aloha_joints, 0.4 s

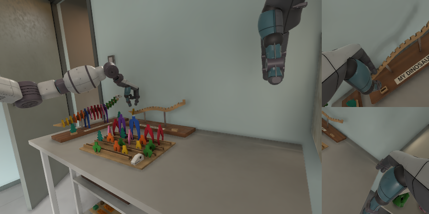R joints 44 139 -41 116 -32 21 155, 518 -620 326, 0 0 -100, 100 0 0, 119, tips 21 -14 152, 30 130 154, 6 130 155. L joints 99 31 -59 82 49 -72 28, 935 125 170, 3 2 -100, -97 25 -3, 11, tips 21 -36 153, 23 -80 155, 9 -55 92. Torso joints 386. Base. Camera 91 -601 338, 84 51 -18, 51 -86 -6
[1.721, 0.549, -1.024, 1.434, 0.847, -1.254, 0.491, 0.09, 0.021, -0.036, 0.153, 0.023, -0.080, 0.155, 0.009, -0.055, 0.092, 0.768, 2.421, -0.713, 2.024, -0.551, 0.374, 2.709, 1.00, 0.021, -0.014, 0.152, 0.030, 0.130, 0.154, 0.006, 0.130, 0.155, 0.386, 0.000, 0.000, 0.000]

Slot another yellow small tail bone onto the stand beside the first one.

[1.689, 0.566, -1.023, 1.618, 0.976, -1.267, 0.364, 0.09, 0.021, -0.037, 0.153, 0.023, -0.080, 0.155, 0.009, -0.055, 0.093, 0.765, 2.420, -0.713, 2.025, -0.552, 0.371, 2.709, 1.00, 0.021, -0.014, 0.152, 0.030, 0.130, 0.154, 0.006, 0.130, 0.155, 0.387, 0.000, 0.000, 0.000]
